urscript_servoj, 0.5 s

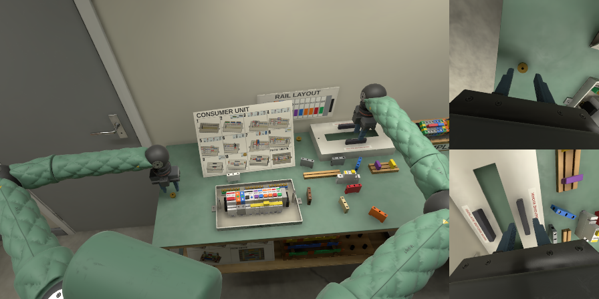R joints 88 50 -85 67 -93 91 -86, 944 -525 106, 0 0 -100, -98 -22 0, 36. L joints 95 60 -103 128 -93 82 83, 599 249 59, 0 0 -100, 26 -97 0, 43. Torso joints 622. Camera 9 -181 992, 65 19 -73, 18 -98 -10
servoj([1.5283, 0.8755, -1.4912, 1.1727, -1.6162, 1.5929, -1.4939]) # right
rq_move(172) # right
servoj([1.6660, 1.0523, -1.7906, 2.2406, -1.6256, 1.4284, 1.4497]) # left
rq_move(156) # left
set_torso([0.622])

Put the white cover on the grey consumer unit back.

servoj([1.4840, 0.8709, -1.4963, 1.1699, -1.6262, 1.5481, -1.5005]) # right
rq_move(255) # right
